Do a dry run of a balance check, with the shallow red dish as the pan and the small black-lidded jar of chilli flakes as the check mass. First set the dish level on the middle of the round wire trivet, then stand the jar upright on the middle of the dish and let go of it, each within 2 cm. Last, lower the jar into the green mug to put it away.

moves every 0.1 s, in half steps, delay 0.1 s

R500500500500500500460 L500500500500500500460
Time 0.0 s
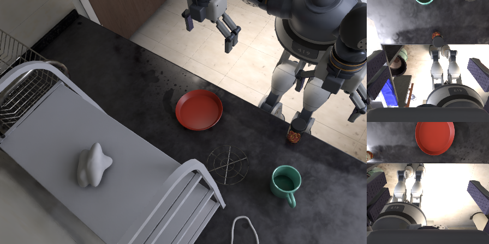C561 R499653396500600500420500560120e489623456 L563659344500600500420500560120e626626348

R496510502498502498460 L500504502498498502460
R488524504494502494460 L500512506494498504460
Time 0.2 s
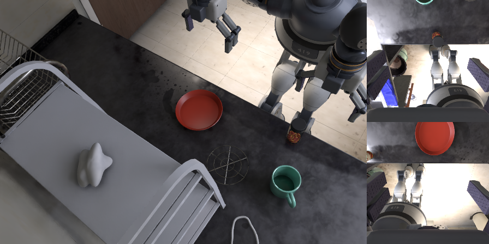C561 R499653396500600499420501560120e488623457 L563660345499600499420500559120e627626348

R476550508492504490500 L500526512488496506500
R462576513490506486460e441562541 L498540518484494508460e524516488
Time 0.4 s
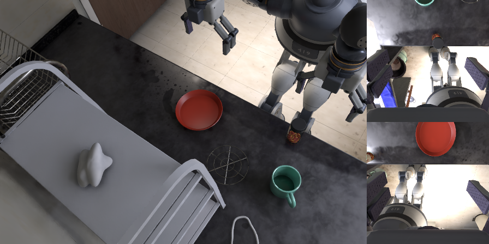C561 R497656396502600497421504561112e487624458 L563661345498600497419500559105e627626348

R454594515488506486460e435580547 L498554524484494510479e520528476
R450600515488506486460 L498564528484494510500e516536472
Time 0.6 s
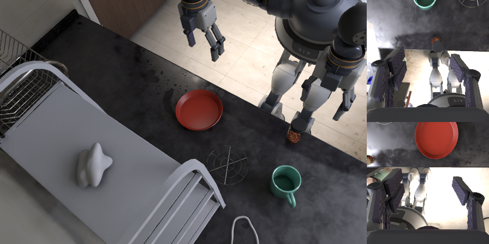C561 R493666398507599493422510562080e481630462 L563666347495599490418501557072e630627347

R452598515488506486460e455580555 L500568530486494510500e508534474
R450600517488506486460e461584553 L500568532486494510500e502530478
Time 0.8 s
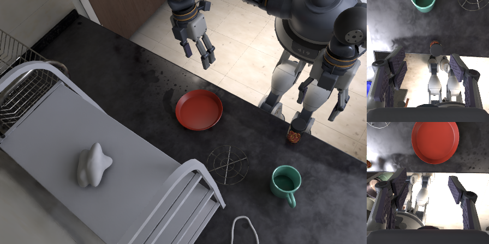C561 R486679399514598487425519563043e473643471 L563675351490598482416502554072e632633343

R450598517488506486481e473578554 L498568532486494510500e494528480
R450600517488508486500 L498570532484494510500e488520486
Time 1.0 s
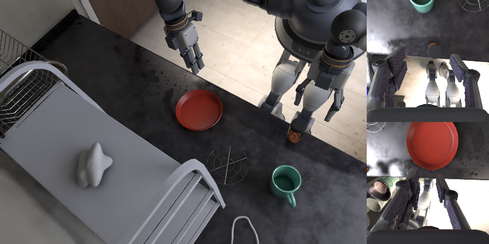C561 R481690401519597482428526564024e469652476 L563683355487596476415501552072e631636341

R450600515488508486500 L500566530484494510500e484508494
R452598517488506486500 L500560528486494510500
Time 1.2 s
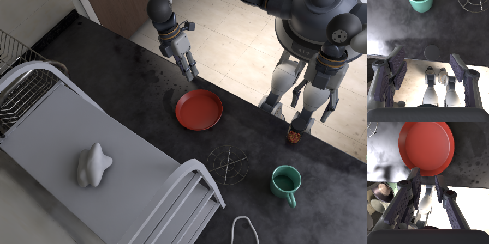C561 R476701403523595477431532565024e468659482 L563690358484594470413501550072e629636340

R454592517486506488500 L500552524486494510500
R458584515486506488500 L500542520486494510500
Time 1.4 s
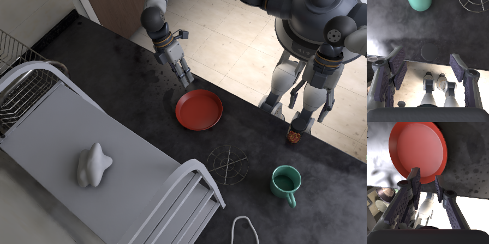C561 R472708404527593474433537565024e468662484 L563695360482592466413501549072e628636340

R468564510488506488500 L500528514486494508500
R480540504490506490500 L500518508488496508500
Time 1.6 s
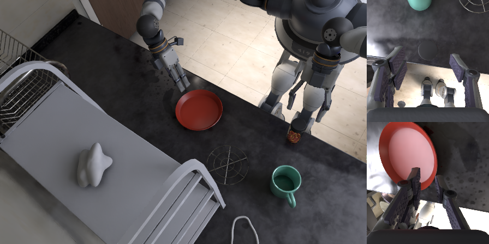C561 R467718406531589468438545564024e468668489 L563699362479589459411500546072e623635341

R490520502494504494500 L500510504492498506500
R496506500498502498500
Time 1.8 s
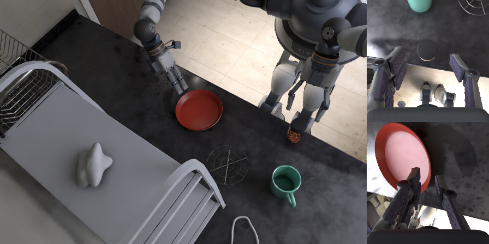C561 R466721406533587465440548564024e469669490 L563700363477586455411500545072e622634342

R498500500
hold
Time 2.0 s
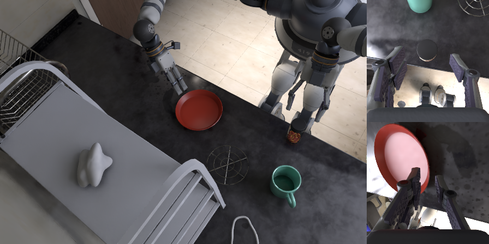C561 R466721406533587465440549564024e469669490 L563700363477586455411500545072e622634342

hold
R504508496 L498508496
R508520492 L494522488
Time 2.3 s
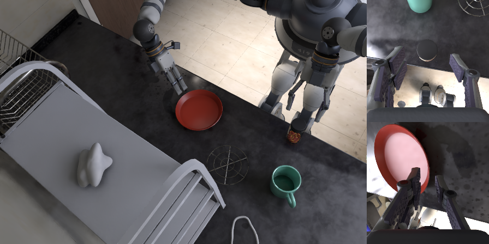C561 R466721406533587465440549564024e469669490 L563700363477586455411500545072e622634342

R512532488 L492536482
R514538484500500500476 L490542478500500500460
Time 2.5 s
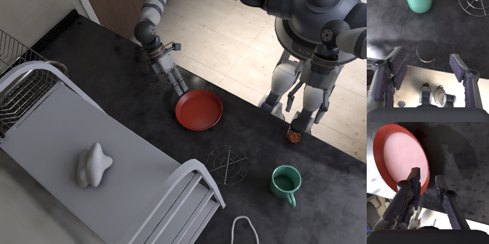C561 R466723405533587465440549564024e468670489 L562702362477587455411500545072e621635341

R512532486 L492536482500500500460
R508522492 L494524488500500500460
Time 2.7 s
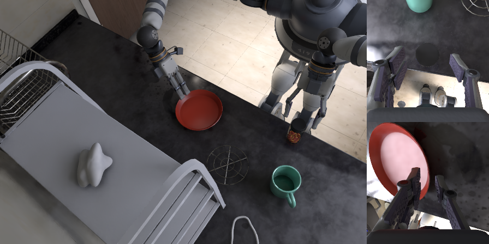C561 R468727403533587465440548564024e468670488 L561707359477587455411500545072e620638339

R504510496 L496512494
R502504498 L500506498500500500465
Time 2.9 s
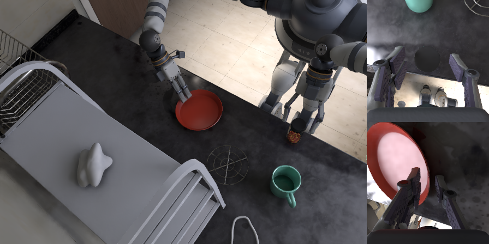C561 R469729402533587465440548564020e468670487 L560710358477587456411500545065e619639338

hold
hold
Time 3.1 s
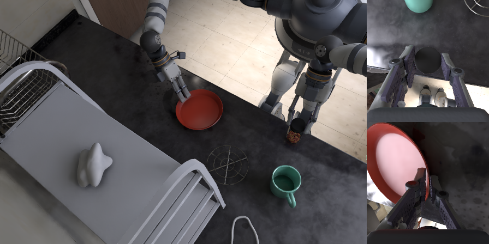C561 R469730402533587465440549564006e468670487 L560710358477587455411500545041e619640338

hold
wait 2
R500488498 L500496500
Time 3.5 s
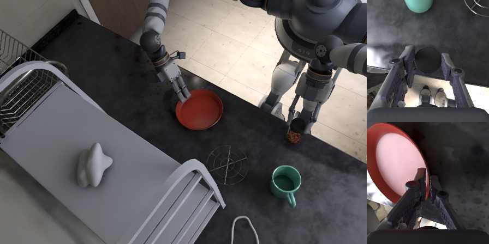C561 R469730402533587465440549564006e468670487 L560710358477586455411500545041e619640338

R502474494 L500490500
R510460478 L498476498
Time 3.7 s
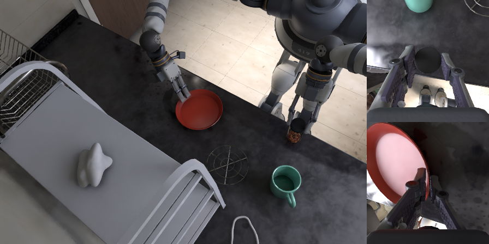C561 R469727402533588465440548564006e468670487 L560709358477587456411500545041e619639338

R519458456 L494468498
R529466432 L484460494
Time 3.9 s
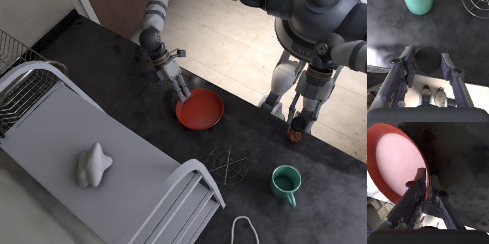C561 R470724399533588465440548564006e467669486 L560707358477587456411500545041e620639339

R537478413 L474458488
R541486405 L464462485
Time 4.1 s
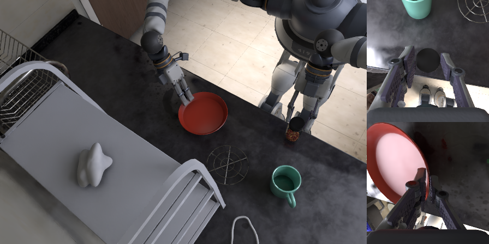C561 R474720391533588465440548564006e466666479 L558703357477587456411500545042e621637340

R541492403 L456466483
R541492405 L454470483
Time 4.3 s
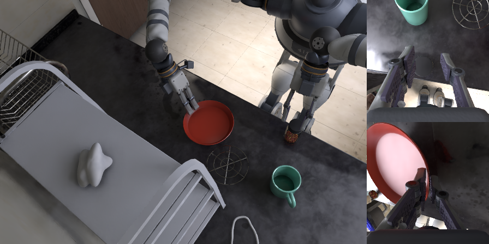C561 R478719381533588466440548564006e466663470 L554699355478587456411500545042e620636341

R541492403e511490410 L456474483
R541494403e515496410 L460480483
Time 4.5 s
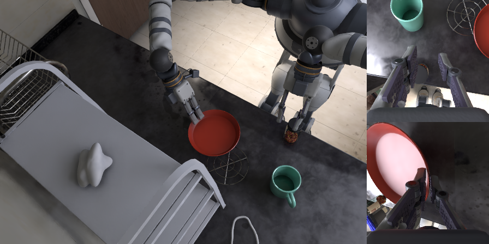C561 R484718368533588466440548564006e467660455 L548695353478587456411500545030e616635342

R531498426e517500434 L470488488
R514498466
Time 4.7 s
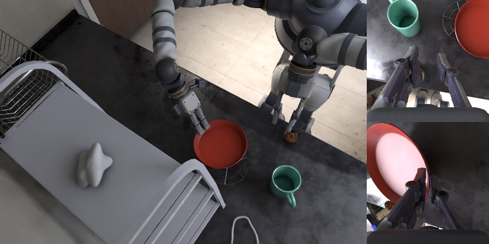C561 R487718360533588466440548564006e469660447 L544694351478587456411500545030e614635342

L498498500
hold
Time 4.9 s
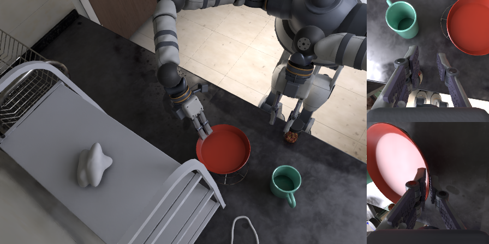C561 R488718359533588465440548564006e470660446 L544693351478587456411500545030e614634342

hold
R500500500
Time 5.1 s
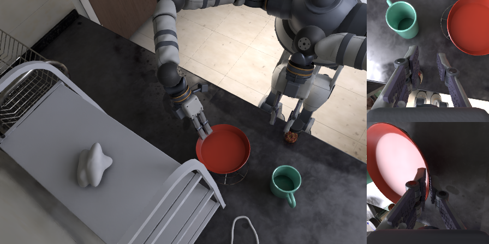C561 R488718359533588465440548564006e470660446 L544693351477587456411500545030e614634342

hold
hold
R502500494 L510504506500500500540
